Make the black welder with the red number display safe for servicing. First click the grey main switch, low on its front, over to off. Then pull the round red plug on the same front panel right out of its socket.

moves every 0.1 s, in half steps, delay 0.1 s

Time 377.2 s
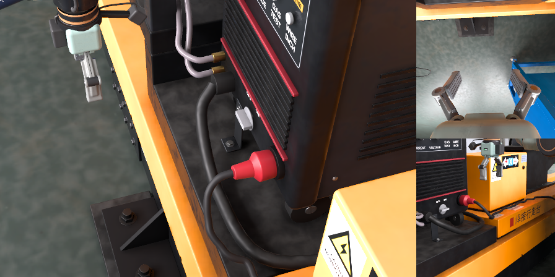C548 R451701467500600500531500405096e379666463

hold
B500496504
B499485513
B498471524
B498458535
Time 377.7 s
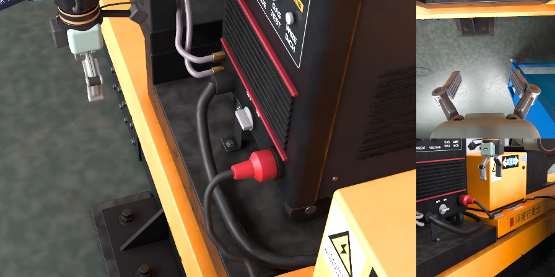C548 R452701467500600500533500406096e379666461

B498449544
B498441550
B498439552
B498442549
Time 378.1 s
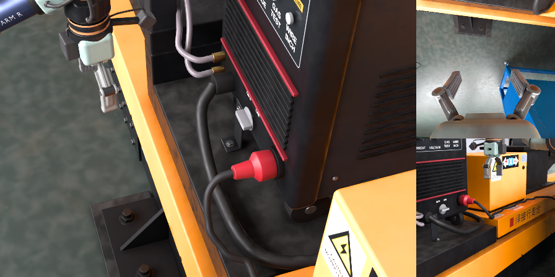C548 R457701460500600500546500411096e385666446

B498448544
B498458536
B498469527
B499485514
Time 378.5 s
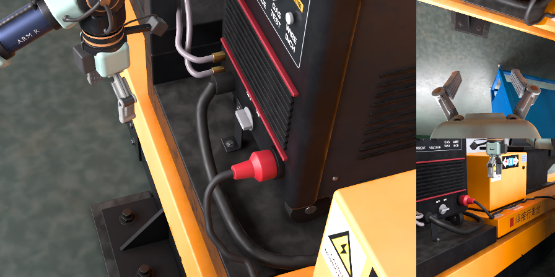C548 R463701454500600500557500418096e393666431

hold
hold
hold
hold
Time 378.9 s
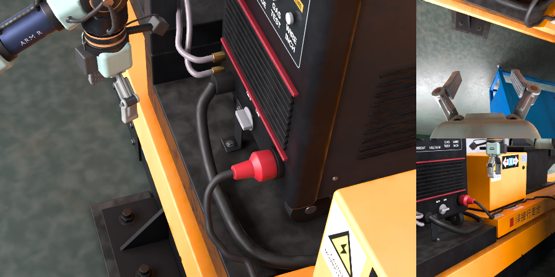C548 R463701454500600500558500418096e395666428

hold
hold
R500502500
R500512500e500512500
R500524500e500524500
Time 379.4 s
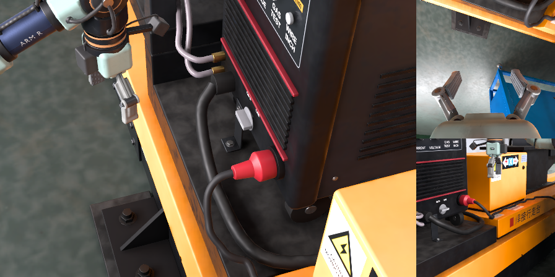C548 R463701454500600500558500418096e395666429

R500534500e500536500
R500544500e500542500
R500554500e497546499
R500552500e497544499
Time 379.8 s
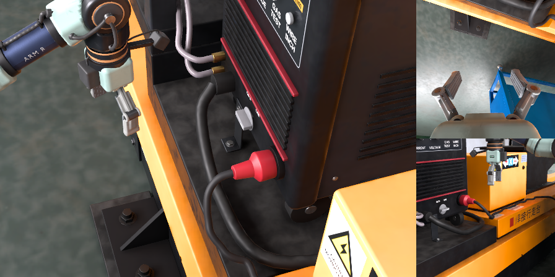C548 R463710454500600500558500418096e395673428

R500542500e500540500
R500540500e500540500
R500538500e500542500
R500542500e500542500
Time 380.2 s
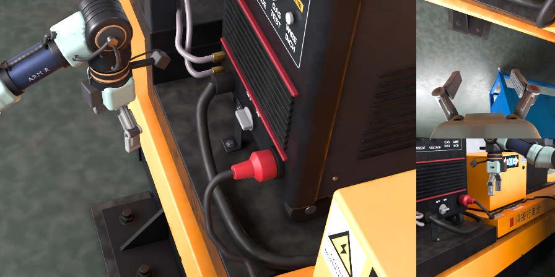C548 R463720454500600500558500418096e394682428

R500540500e500540500
R500540500e500540500
R500540500e500542500
R500542500e500544500
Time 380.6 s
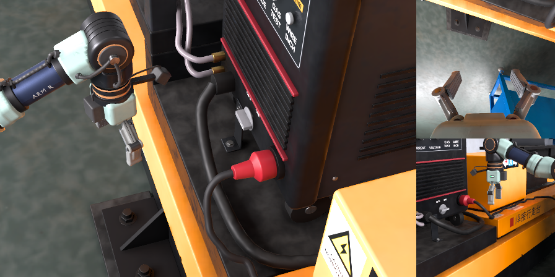C548 R463729454500600500558500418096e395691428

R500542500e500544500
R500542500e500542500
R500544500e500542500
R500538500e500540500
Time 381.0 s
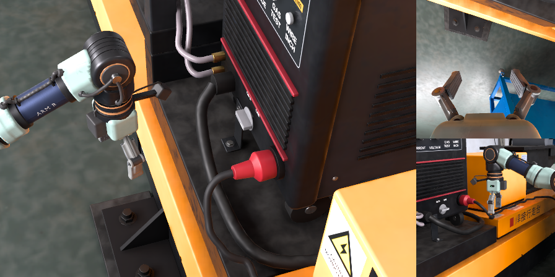C548 R463739454500600500558500418096e395702428

R500532500e501540502
R500520500e503532501
hold
hold
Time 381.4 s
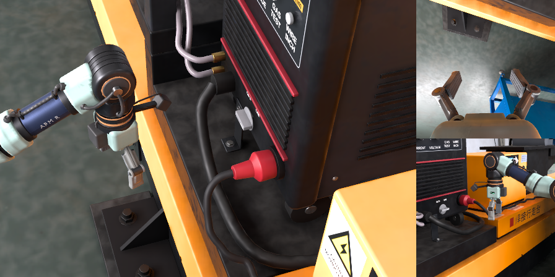C548 R463744454500600500558500418096e395708428

hold
hold
hold
R505502504501506495500
R511502507505514488493
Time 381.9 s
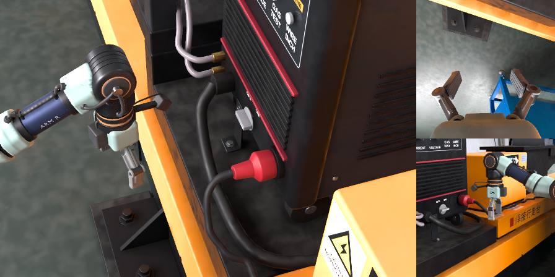C548 R463744454500600500558500418096e395709429

R521502513511524480500
R530502517516534472489
R537500520522542469500
R540500521525544467494
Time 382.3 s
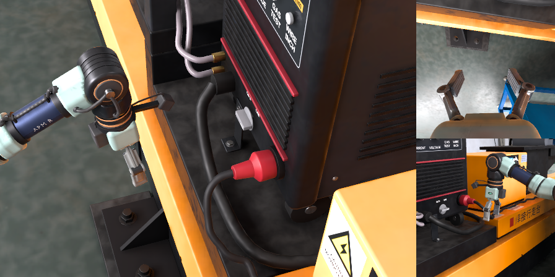C548 R469745457517598507539500408084e390711427

R540500521528542468500
R540500521531542469493
R541500523533542470500
R540498521538538469494
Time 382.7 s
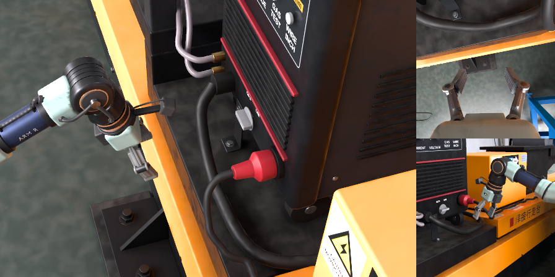C548 R476745462539591516513512402074e385713425

R538498522541536472500
R537500520542536474494
R540498521545534474500
R538498522548530475494
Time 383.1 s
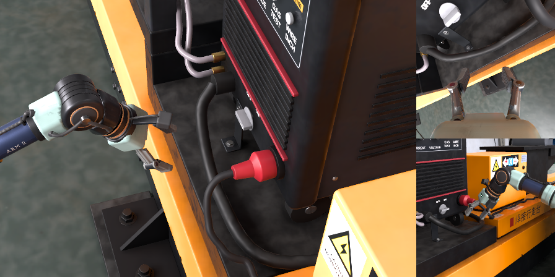C548 R485744467562574526490540409064e379715423

R538498522551528476500
R535498521551524476493
R535498521552522478500
R537498520553520479494
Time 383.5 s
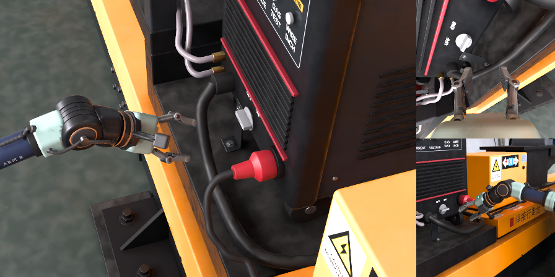C548 R493744471579551534482572432053e377716422

R537498520555516480500
R535498521555512480495
R527498515544508484500
R521500509534506487500
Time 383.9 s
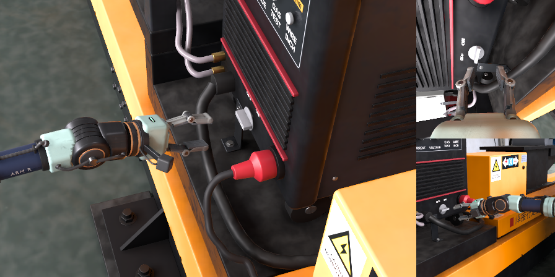C548 R501744476589525539488594468043e380715424

R518498511529504490500
R516498512527502491500
R515498510524500493500
R509500504516500496497
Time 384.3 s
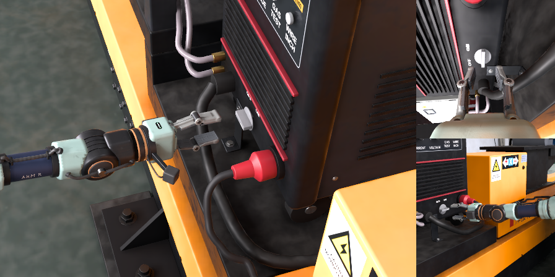C548 R505743479592508539495599492042e386713427

hold
R500500500
hold
hold
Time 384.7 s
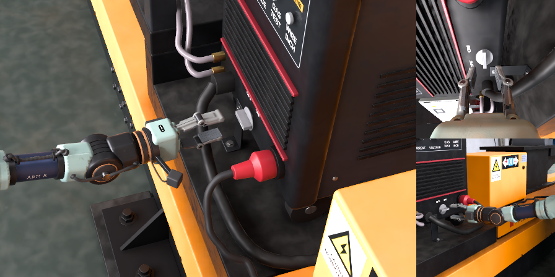C548 R507743479592504540497600499039e388712428

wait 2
R508500502500502500500
R516500504500504500494
R528500509500506500500
R536500511500508500490
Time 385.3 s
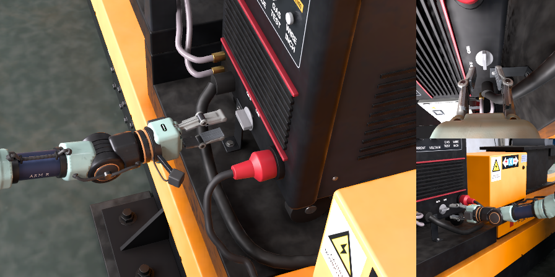C548 R508743480592504539497600499038e390711429

R542500513500508500500
R541500511500508500500
R530500508500508500500
R519500505498506501500
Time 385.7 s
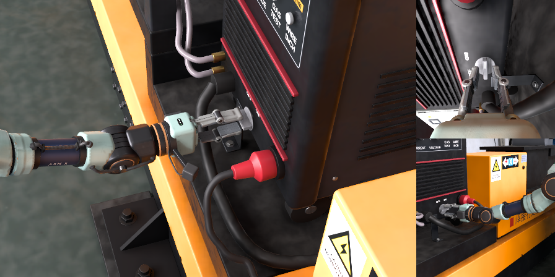C548 R517743482594503533497600499028e401704435

R508500502
hold
hold
R500500500500500500479
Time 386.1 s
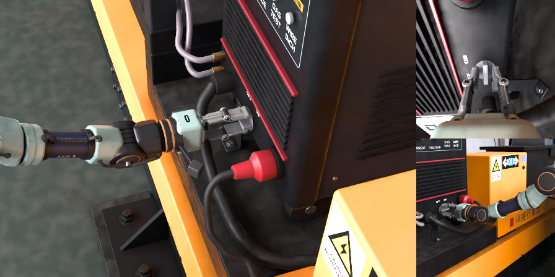C548 R519743483595503531497600498028e405700437

hold
hold
hold
hold
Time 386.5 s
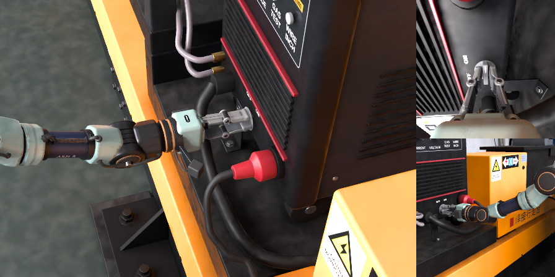C548 R519743483595503531497600498010e405700437

hold
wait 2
R500502500473500493500
R500502500442498483500
R500502500420498477500
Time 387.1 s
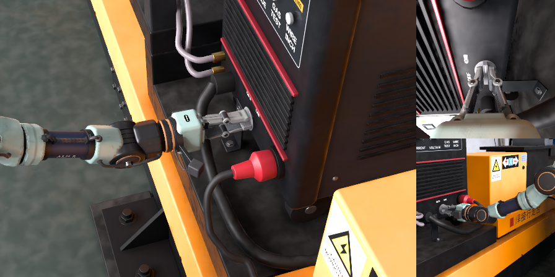C548 R519743483595503530500600491010e406700437

R500502500405496471500
R500502500397496469500
R500502500401496471500
R502502499404496472500
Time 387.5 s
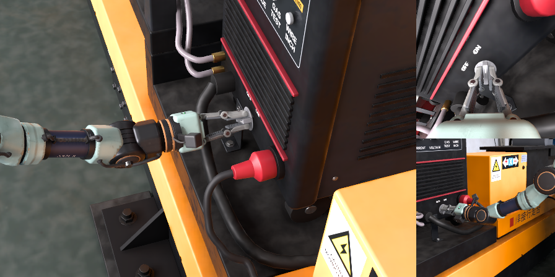C548 R519743483595502530520570432010e406700438

R501504497412496474500
R501504497431498480500
R501504497453498486500
R501504497474500494500
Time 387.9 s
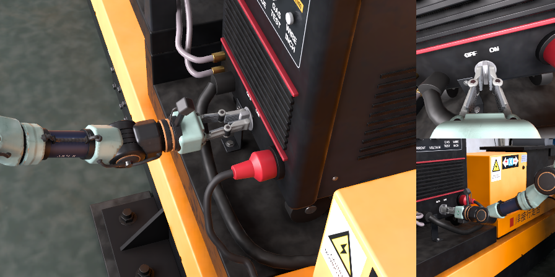C548 R519743483595503531530507405010e406700437

hold
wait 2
R501500497500500500500
hold
hold
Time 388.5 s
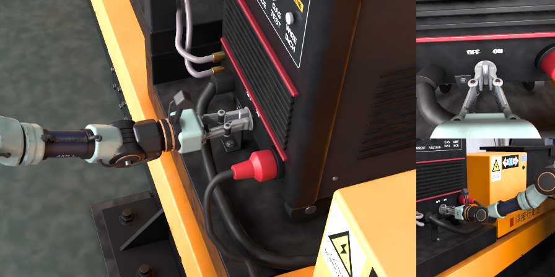C548 R519743483595503531531500405010e405700437

hold
R499500498
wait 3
R499500498500500500516
hold
hold
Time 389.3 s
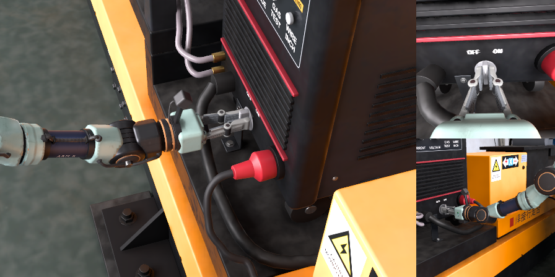C548 R519743483595503531531500405014e405700437

hold
hold
R489498497498494504500
R479496491498490508510
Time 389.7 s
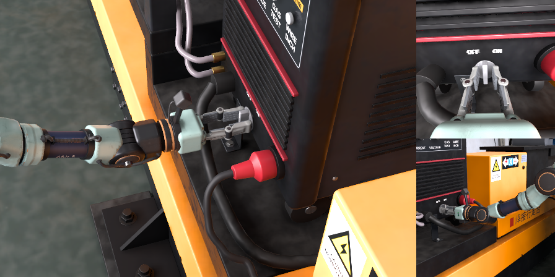C548 R519743483595503531531500405026e405701437

R475494484497492511500
R477484492495492512500
R481478499495490512500
R487474485494496517511
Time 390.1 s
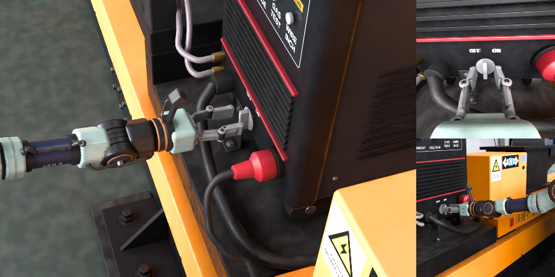C548 R514740481592512537538500407036e395708431

R494464473490502527500
R500454468486506531516
R507454464487506533500
R514462448488506535517
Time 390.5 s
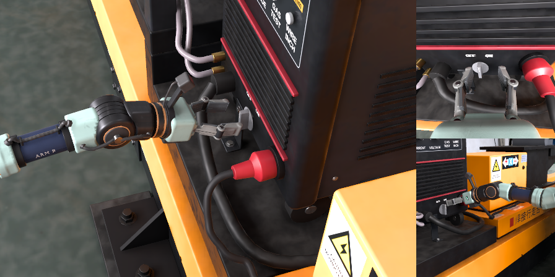C548 R512732475588534534536500407057e390711427

R523472427487506537500
R529482417488504535517
R534488414488504535500
R534502426490504531507
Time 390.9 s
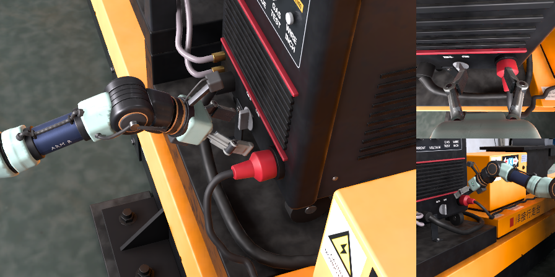C548 R518727456575561525532500405080e401706424

R535522452492504523500
R532540475495502515496
R528546493
R522542502499500503495
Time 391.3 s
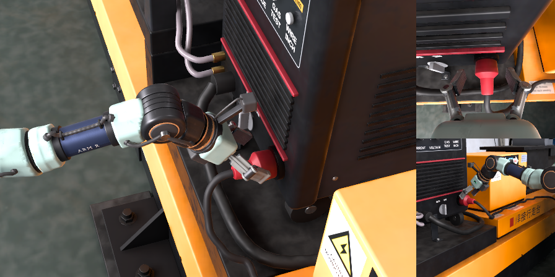C548 R525734449568570522531500405078e411700423

R515530505
R510518506
hold
hold
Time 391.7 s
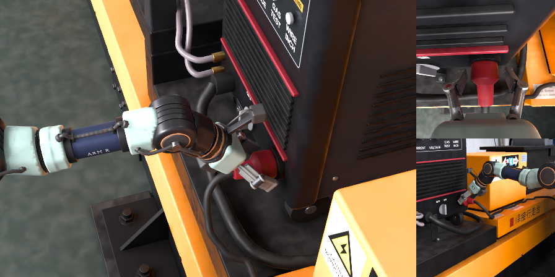C548 R527738450567571522531500405076e413698424

R500500500500500500460
R501500502500500500460
R501500502500500500460
R500500500500500500460
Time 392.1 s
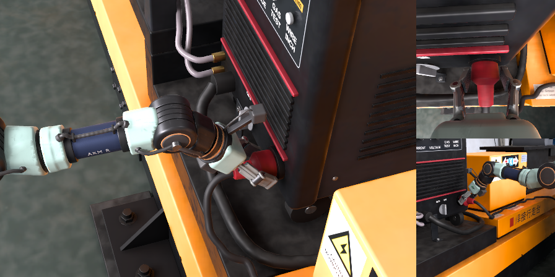C548 R527738450567571522531500405055e413698424

R499500498500500500490
R500500500500500500490
R500500500500500500490
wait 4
R489500504
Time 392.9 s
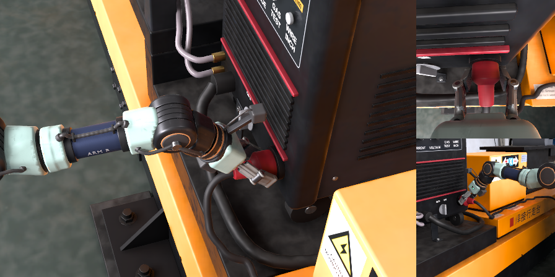C548 R527738450567571522531500405054e413698424

R475500509
R467500519
R460500527
R455502530
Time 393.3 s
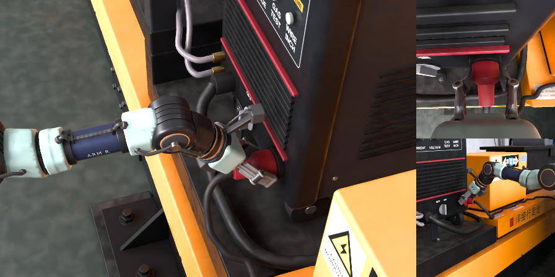C548 R527738450568570522530500405054e411700424

R464502521
R490496503
R497494495
R493500499
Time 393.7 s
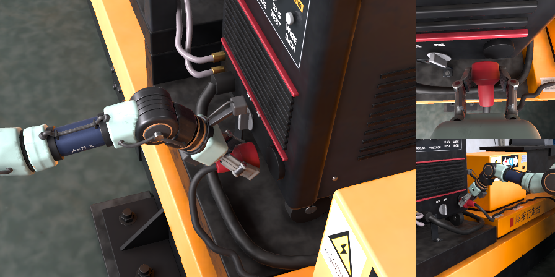C548 R520738455568571522531500405054e406703425

hold
hold
hold
hold
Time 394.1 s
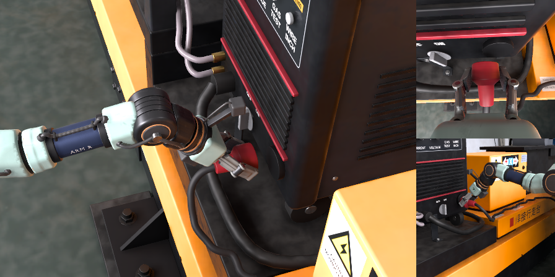C548 R519739454567571522531500405054e406703425

R499512503
R500528504500502500500
R499550507498504501500
R500568512499504503500
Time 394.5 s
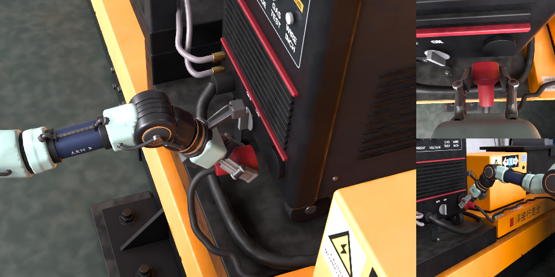C548 R519742455567571521530500405054e406703425

R501582513499502503500
R500584512499502503500
R498572508
R499560505501502502500
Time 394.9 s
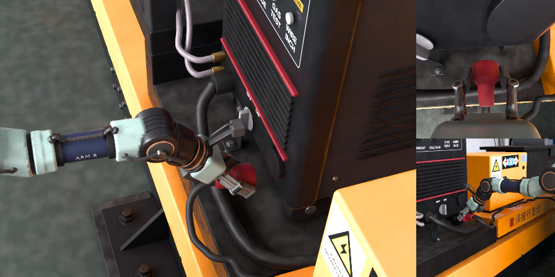C548 R520758458567572518527499404054e408701428

R498542504
R497528502504502502500
R496520500
R497512499
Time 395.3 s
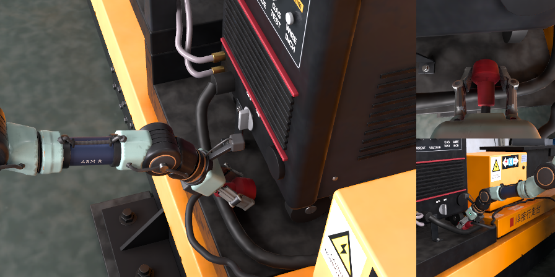C548 R520768458566573518527499404054e412697429

R497508499
hold
hold
R497500499500500500500
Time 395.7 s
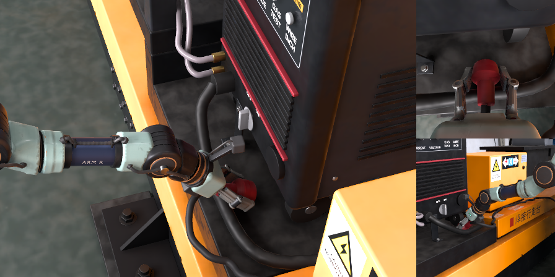C548 R520768459566573518527499404054e413696429

hold
hold
hold
hold
R497502499503502501526
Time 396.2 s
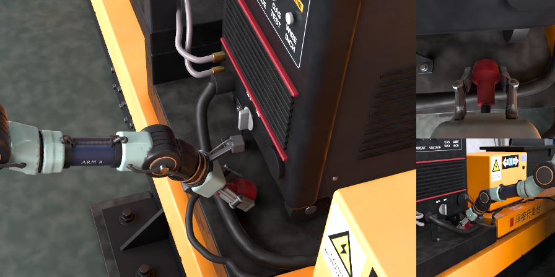C548 R520768458566573518528498404054e413697429

hold
hold
hold
hold
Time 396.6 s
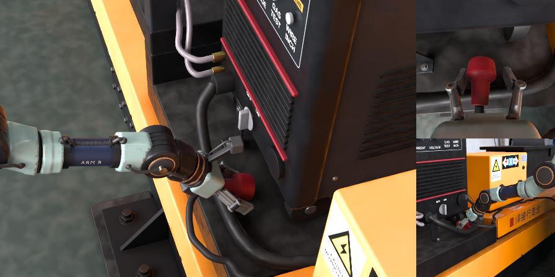C548 R519769458566573518527499404077e413697429

hold
R500496500500500500516
R494490501501502502500
R487478501
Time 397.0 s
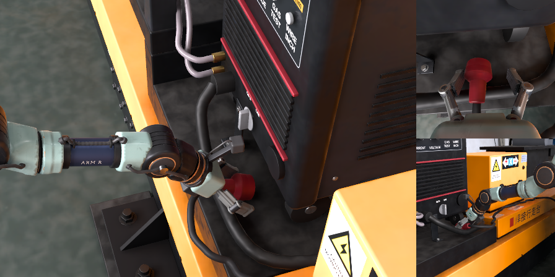C548 R520768458566573518527499404090e413697429

R478454501
R467436503
R454424503
R445426504
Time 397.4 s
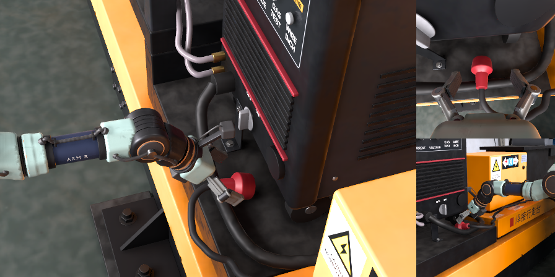C548 R513756459566573518526500404096e404704428

R440430504
R442438503
R455454502
R474472503
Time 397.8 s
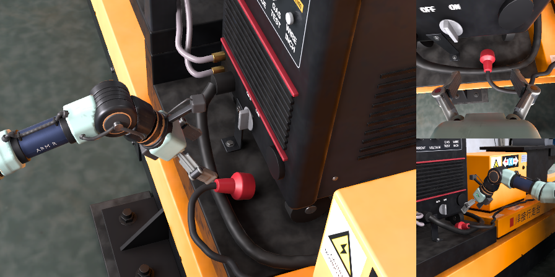C548 R501742459566573518526500403096e391711425

R492488502
hold
hold
hold
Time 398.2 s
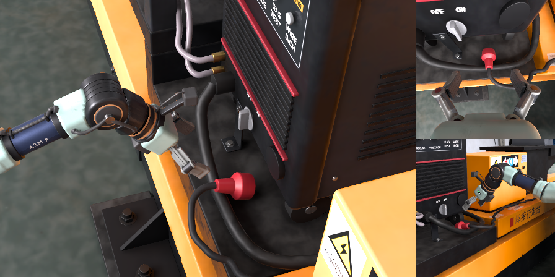C548 R499739460566573518526500403096e389712425

hold
hold
hold
hold
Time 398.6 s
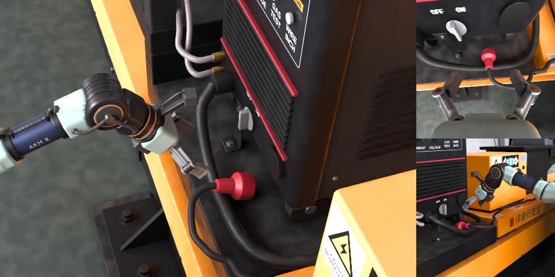C548 R499739460566573518526500403096e389712425

hold
hold
hold
hold
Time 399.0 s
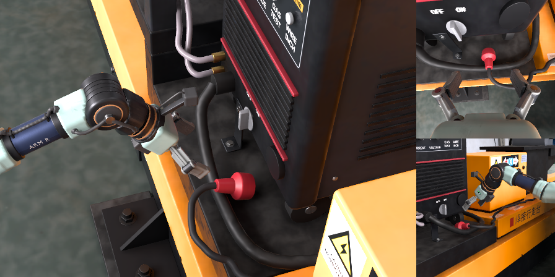C548 R499739460566573518526500403096e389712425

done
